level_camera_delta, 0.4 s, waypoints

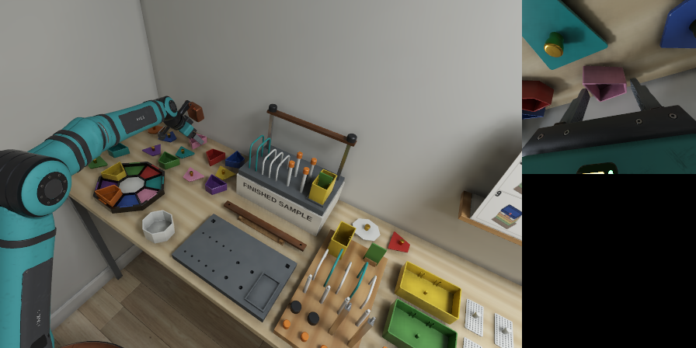R -241 731 1009, 38 83 41, -73 0 68, 74. Base. Camera 764, 5 68 73, 100 -7 0

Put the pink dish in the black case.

R500500500500499500474
